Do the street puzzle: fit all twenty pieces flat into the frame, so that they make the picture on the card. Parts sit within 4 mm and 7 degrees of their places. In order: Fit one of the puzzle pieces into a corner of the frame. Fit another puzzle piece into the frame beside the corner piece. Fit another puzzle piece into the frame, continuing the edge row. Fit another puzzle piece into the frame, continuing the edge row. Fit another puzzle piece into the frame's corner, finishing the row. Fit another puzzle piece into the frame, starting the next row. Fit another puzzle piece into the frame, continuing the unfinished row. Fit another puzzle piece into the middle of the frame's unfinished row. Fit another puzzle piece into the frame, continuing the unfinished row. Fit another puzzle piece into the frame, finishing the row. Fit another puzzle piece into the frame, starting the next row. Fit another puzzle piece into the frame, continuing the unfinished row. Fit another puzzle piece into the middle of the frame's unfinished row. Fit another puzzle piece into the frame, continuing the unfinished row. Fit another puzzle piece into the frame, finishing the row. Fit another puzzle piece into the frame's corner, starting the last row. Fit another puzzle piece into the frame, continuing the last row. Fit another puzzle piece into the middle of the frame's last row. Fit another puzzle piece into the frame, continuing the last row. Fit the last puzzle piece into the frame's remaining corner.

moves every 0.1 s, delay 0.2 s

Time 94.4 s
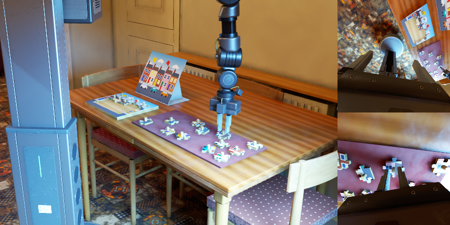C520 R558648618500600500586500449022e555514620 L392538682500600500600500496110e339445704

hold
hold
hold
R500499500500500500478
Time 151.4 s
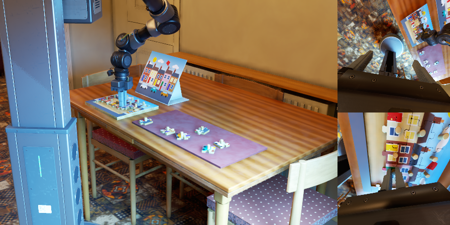C520 R450650698500600500550500587010e502548686 L392538682500600500600500496110e339445704

hold
R500500500
hold
hold
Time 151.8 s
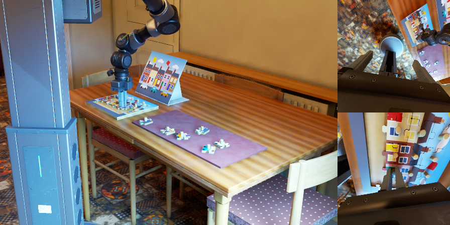C520 R450650698500600500550500587010e502548686 L392538682500600500600500496110e339445704

hold
hold
R500500500500500500512
hold
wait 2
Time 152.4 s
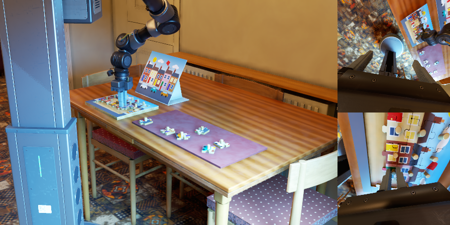C520 R450650698500600500550500587020e502548686 L392538682500600500600500496110e339445704

R500496500
R500488500
R501482498
R504481494
R511484485
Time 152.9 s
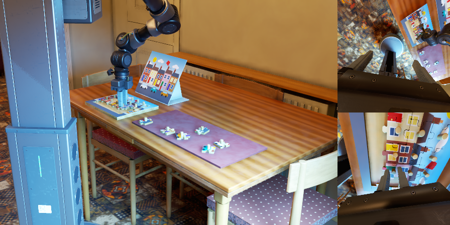C520 R450648698500600500549500587022e502548686 L392538682500600500600500496110e339445704

R518488476
R527493465
R534496456
R540497449
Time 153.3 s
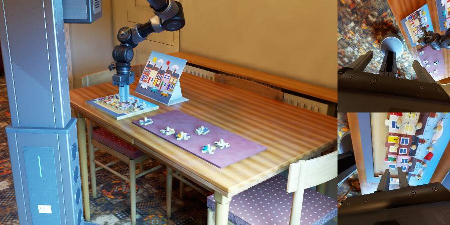C520 R454642693500600500549500587022e508544685 L392538682500600500600500496110e339445704

R543497444
R543498442
R543499443
R544500442
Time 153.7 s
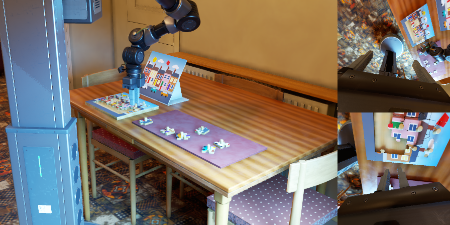C520 R468640674500600500550500587022e524543672 L392538682500600500600500496110e339445704

R543501443
R543502443
R541503446
R537503452
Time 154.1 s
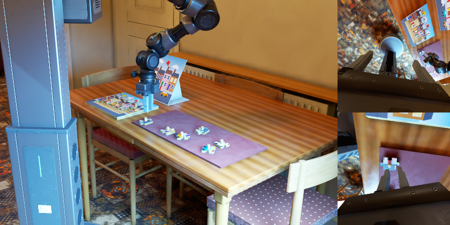C520 R484640652500600500550500587022e541537650 L392538682500600500600500496110e339445704

R532503459
R524503469
R516503480
R509508489e500500497
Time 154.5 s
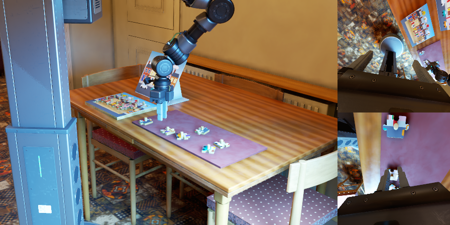C520 R499641632500600500550500587022e550528631 L392537682500600500600500496110e339445704

R504515496
R499520500
R499519500
R499513500
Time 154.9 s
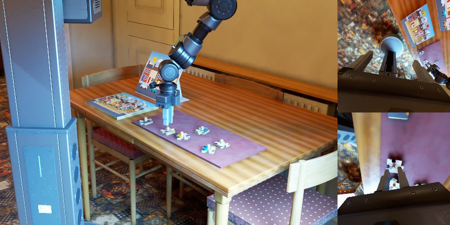C520 R504644627500600500549500587022e551528628 L392537682500600500600500496110e339445704

R500506499
hold
hold
hold
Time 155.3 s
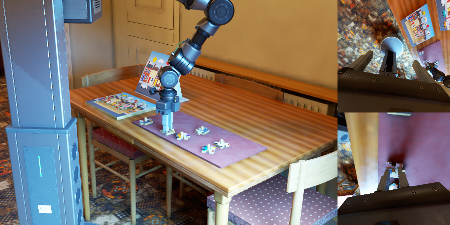C520 R503650627500600500550500587022e549532629 L392538682500600500600500496110e339445704

R500500500500500500478
hold
hold
hold
hold
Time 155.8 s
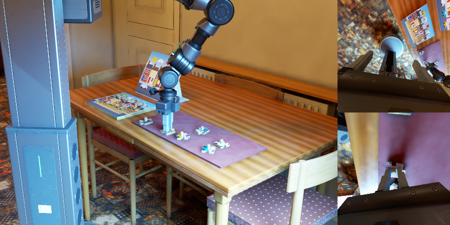C520 R503650627500600500550500587012e549532629 L392538682500600500600500496110e339445704

hold
R500495500
R500486500
R498480503
R494480507
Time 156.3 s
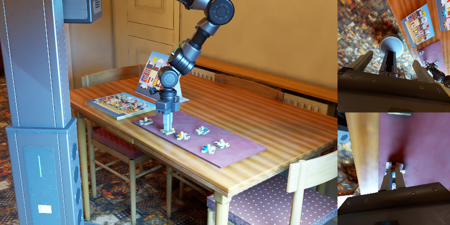C520 R503649627500600500550500587010e549532629 L392538682500600500600500496110e339445704

R488485515
R481489525500499500500
R473493536
R465495547499499500500
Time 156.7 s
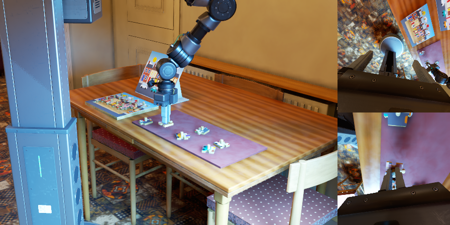C520 R501642630500600500549500587010e550527629 L392537682500600500600500496110e339445704

R460496553499499500500e474524556
R457497558
R456499560500498499500
R455500561
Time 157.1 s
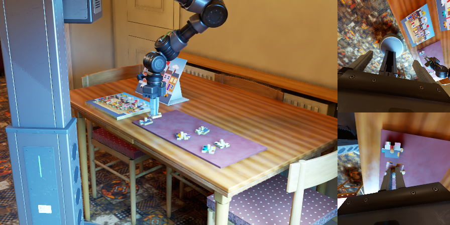C520 R487640648499600500548500588010e545534643 L392538682500600500600500496110e339445704

R455502559500498499500
R457503557
R460503551500498500500
R466503544
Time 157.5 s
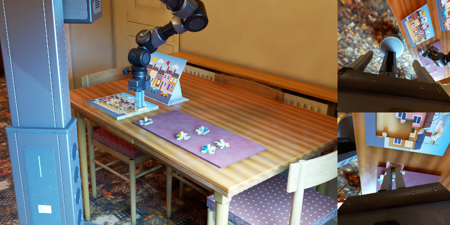C520 R470640672500600500546500589010e529542667 L392538682500600500600500496110e339445704

R475503532
R484504521
R491506512
R496509505
